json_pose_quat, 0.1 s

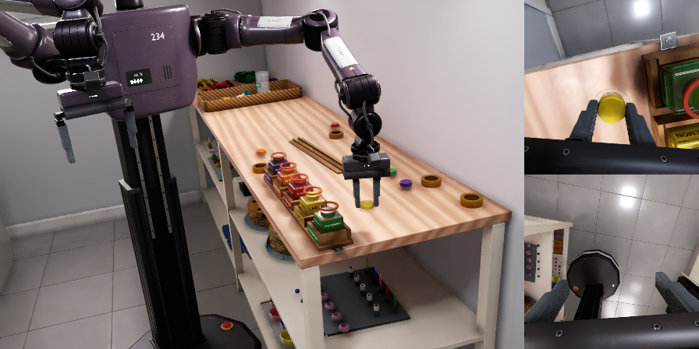R 464 -217 360, 0 0 -100, 0 -100 0, 110. L 534 376 84, 0 0 -100, -54 -84 0, 35. Base. Camera 1437 -388 639, -82 43 -36, 50 86 -10
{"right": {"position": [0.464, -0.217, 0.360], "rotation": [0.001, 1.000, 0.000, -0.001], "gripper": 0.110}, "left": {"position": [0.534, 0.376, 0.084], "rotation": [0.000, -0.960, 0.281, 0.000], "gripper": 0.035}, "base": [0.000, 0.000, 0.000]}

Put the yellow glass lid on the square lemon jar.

{"left": {"position": [0.509, 0.362, 0.123], "rotation": [-0.001, -0.960, 0.281, 0.002], "gripper": 0.025}}
